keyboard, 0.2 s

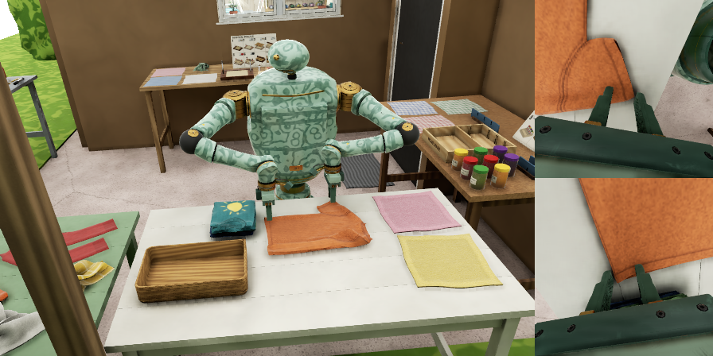R -39 904 1347, 1 100 -4, 6 -4 -100, 33. L 223 903 1457, 0 100 -5, -7 5 100, 33. Base. Camera 1736, -2 48 88, 100 5 0

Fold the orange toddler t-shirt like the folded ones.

R> f4 w1 L> f4 w1
